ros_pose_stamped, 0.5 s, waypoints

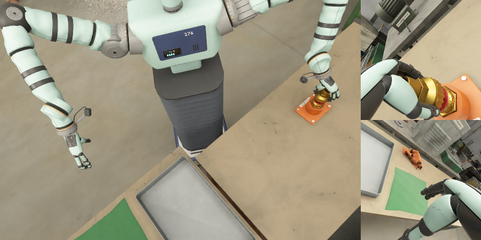R 377 -413 341, 0 0 -100, 100 0 0, 81, tips 13 -10 103, 18 89 104, 3 90 105. L 240 564 130, 0 0 -100, -74 -67 0, 50, tips 13 -8 104, 18 -69 105, 3 -71 106. Base. Camera 692 11 1112, -43 -8 -90, 15 98 -16
right_pose: {position: {x: 0.3772, y: -0.4131, z: 0.3407}, orientation: {x: -0.707, y: -0.707, z: 0.000, w: 0.000}}
right_gripper: {position: 0.0806}
right_thumb: {thumb_x: 0.0126, thumb_y: -0.0103, thumb_z: 0.1033}
right_index: {index_x: 0.0178, index_y: 0.0890, index_z: 0.1043}
right_middle: {middle_x: 0.0034, middle_y: 0.0896, middle_z: 0.1053}
left_pose: {position: {x: 0.2403, y: 0.5642, z: 0.1300}, orientation: {x: -0.913, y: 0.407, z: 0.000, w: 0.000}}
left_gripper: {position: 0.0497}
left_thumb: {thumb_x: 0.0125, thumb_y: -0.0075, thumb_z: 0.1044}
left_index: {index_x: 0.0179, index_y: -0.0688, index_z: 0.1053}
left_middle: {middle_x: 0.0029, middle_y: -0.0707, middle_z: 0.1056}
base: {forward: 0.0000, left: 0.0000, turn_left: 0.000}

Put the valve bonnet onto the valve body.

right_pose: {position: {x: 0.3766, y: -0.4127, z: 0.3412}, orientation: {x: -0.707, y: -0.707, z: -0.001, w: 0.000}}
left_pose: {position: {x: 0.2408, y: 0.5635, z: 0.1034}, orientation: {x: -0.913, y: 0.407, z: 0.001, w: 0.000}}
left_gripper: {position: 0.0344}
left_thumb: {thumb_x: 0.0145, thumb_y: -0.0372, thumb_z: 0.0985}
left_index: {index_x: 0.0169, index_y: -0.0508, index_z: 0.1023}
left_middle: {middle_x: 0.0036, middle_y: -0.0597, middle_z: 0.1035}
